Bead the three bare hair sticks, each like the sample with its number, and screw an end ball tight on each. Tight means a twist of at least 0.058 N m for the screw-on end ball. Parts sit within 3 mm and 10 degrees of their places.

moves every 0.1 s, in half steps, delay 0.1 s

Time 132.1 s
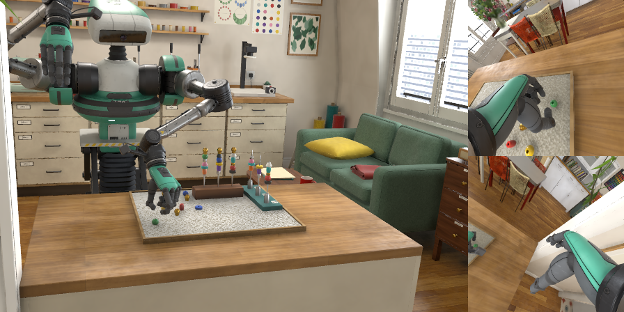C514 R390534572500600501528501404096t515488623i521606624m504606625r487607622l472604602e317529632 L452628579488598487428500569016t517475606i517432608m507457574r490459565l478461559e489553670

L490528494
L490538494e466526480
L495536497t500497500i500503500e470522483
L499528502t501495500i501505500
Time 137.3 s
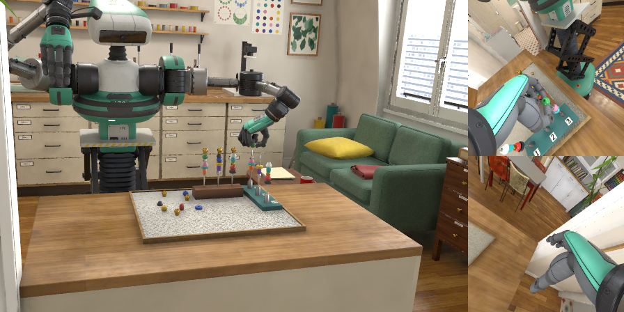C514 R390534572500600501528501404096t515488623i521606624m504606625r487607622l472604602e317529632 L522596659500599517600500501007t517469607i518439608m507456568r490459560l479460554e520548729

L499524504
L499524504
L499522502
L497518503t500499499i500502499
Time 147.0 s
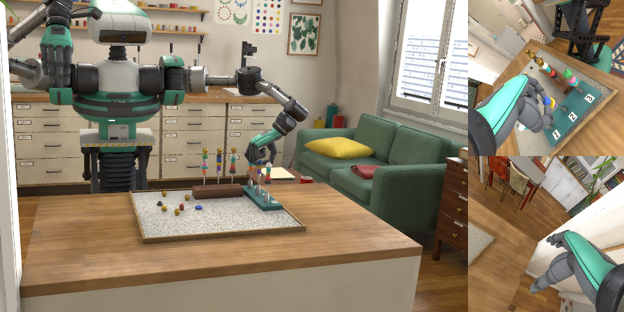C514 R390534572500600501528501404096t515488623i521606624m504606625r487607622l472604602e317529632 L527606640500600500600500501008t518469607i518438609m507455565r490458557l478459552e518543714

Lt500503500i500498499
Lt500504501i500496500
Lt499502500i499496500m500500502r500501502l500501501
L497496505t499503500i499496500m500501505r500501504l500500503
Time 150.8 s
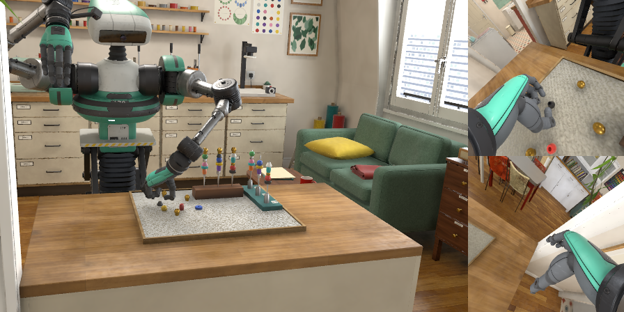C514 R390534572500600501528501404096t515488623i521606624m504606625r487607622l472604602e317529632 L447633617502599517599500488015t517475606i517432608m506457574r490460566l479461559e496553676

L500532506t500495500i501505500
L499522504i501505500
L499510502i500505500
Li500505500
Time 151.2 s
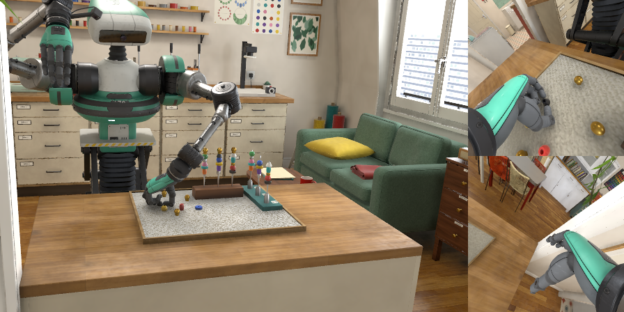C514 R390534572500600501528501404096t515488623i521606624m504606625r487607622l472604602e317529632 L447638617501599517599501488009t518471606i518436608m506457574r490460566l479461559e496556676

Li500505500
Lt500497501
Lt500496501i501505501
Lt500499500i500501500
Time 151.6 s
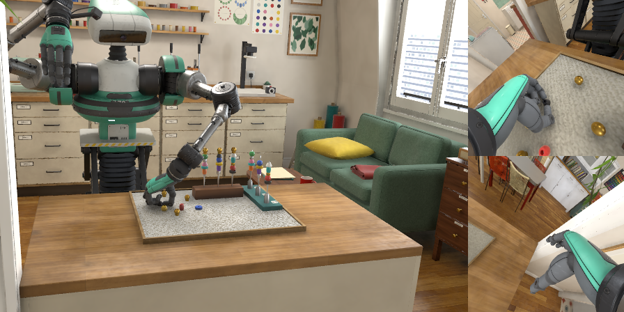C514 R390534572500600501528501404096t515488623i521606624m504606625r487607622l472604602e317529632 L447638617502599517599501488006t518470606i518440608m506457574r490460566l479461559e496556676

Lt500498499i501503498m500500498r500499498l500500498
L502504506m501500497r500500497
L502494506t499496499i500504499l501500497
L502474506m500500497r500500497e489492489
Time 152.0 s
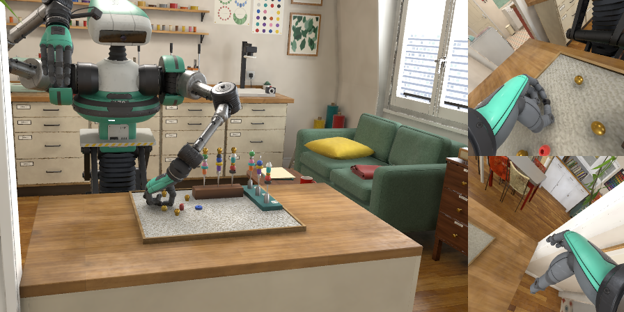C514 R390534572500600501528501404096t515488623i521606624m504606625r487607622l472604602e317529632 L448638617502599517599500488006t518469606i519439608m506457572r490460564l479461558e496556676

L506450507t499498499m500500497r500500497l501499498
L519430509500496500500i501503499m500500497l500499498
L535416515500494500500i501503498m500499498r500499498
L557406520500492500500e526460528
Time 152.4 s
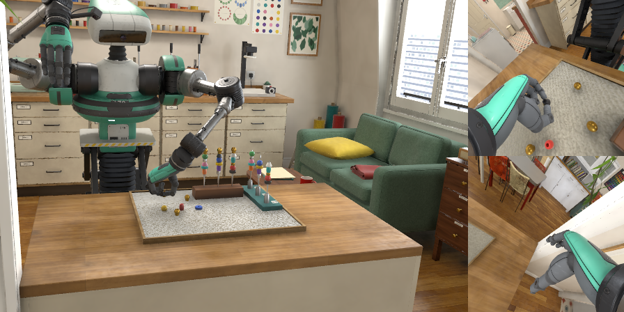C514 R389534572500600501528501404096t515488623i521606624m504606625r487607622l472604602e317529632 L450627618501599517599500489005t518468607i518439609m507457568r490460561l479460555e499551679

L575404525500490500500t500499499
L587406528502488499500
L591408531502488499500t500498499i500504498
L594418532502488499500e521480540
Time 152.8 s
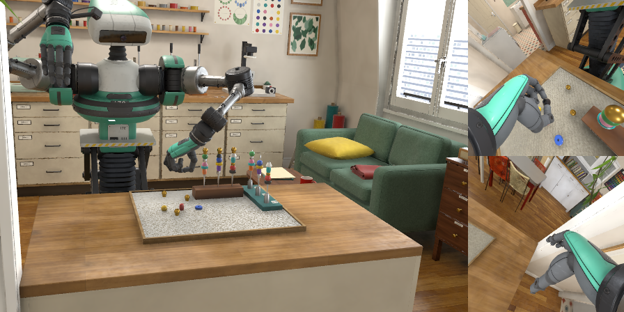C514 R390534572500600501528501404096t515488623i521606624m504606625r487607622l472604602e317529632 L465608622500599516600500496006t518468607i518439608m506456568r490459560l479460554e507542690

L594434532502486499500i500505498m500500499r500499499l500500499e516482537
L594456532502486499500t500497498i501505498e512490528
L593474530502486499500m500500498r500499498e508500523
L594490532502488499500e506506515
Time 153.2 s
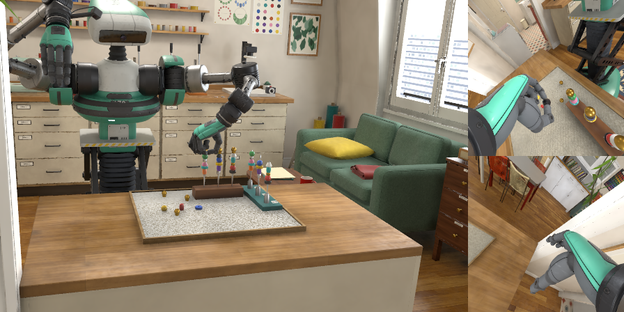C514 R390534572500600501528501404096t515488623i521606624m504606625r487607622l472604602e317529632 L484595628499599516600500506006t518468607i518440608m506456567r490458559l478460554e514538702

L592498533502488499500
L592502533502488499500t500498498i501504498
L591502531499488498500m500500501r500500501
L591502531499486498500
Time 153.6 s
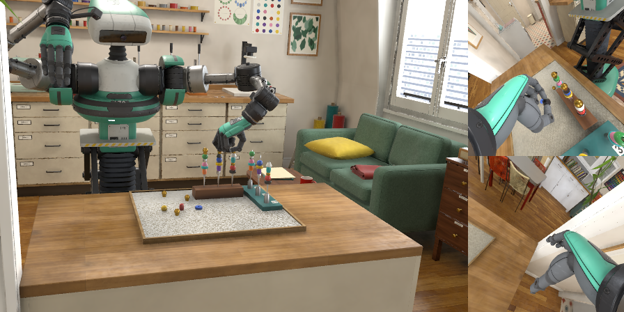C514 R390534572500600501528501404096t515488623i521606624m504606625r487607622l472604602e317529632 L503595634497599517599501515006t518468607i518439608m506456566r490458558l478460553e517540710

L591500531500486500500i500503499m500500502l500500501e496506487
L585500530502488499500t499499499r500500501e493500475
L572500528501490498500
L554502522499492498500
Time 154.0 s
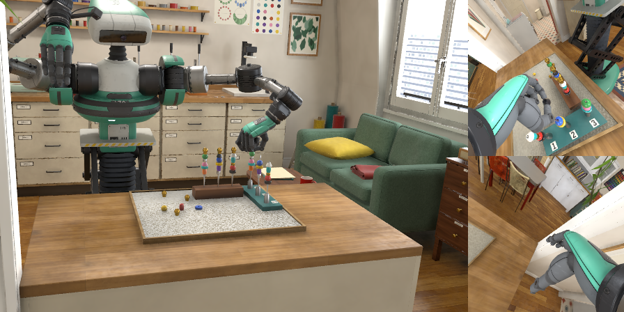C514 R390534572500600501528501404096t515488623i521606624m504606625r487607622l472604602e317529632 L521595639495599516597501524006t518468606i518439608m506456567r490458560l478460554e518541714

L536504517
L518506512500498500500
L506506507
hold
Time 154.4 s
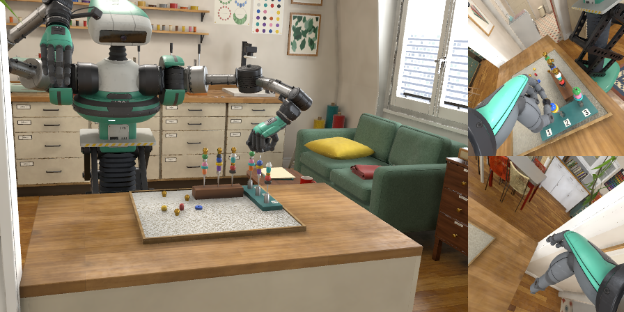C514 R390534572500600501528501404096t515488623i521606624m504606625r487607622l472604602e317529632 L528595642494599516596501527006t518468607i518439608m506456567r490458560l478460554e518542714

L497502503
hold
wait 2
L495504504
L493508504501500498500
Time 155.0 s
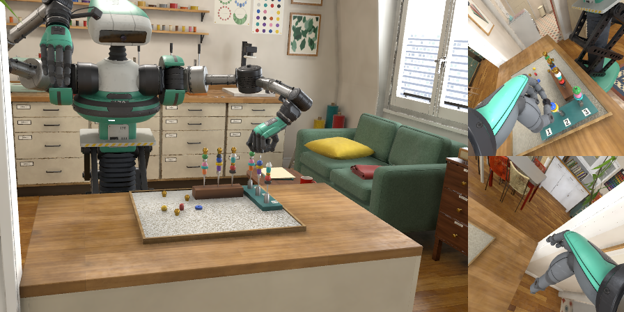C514 R390534572500600501528501404096t515488623i521606624m504606625r487607622l472604602e317529632 L528596641495599516596501527006t518468607i518439608m506456567r490458560l478460554e518542714

L493516504
L497520505
L497520505
L497516505
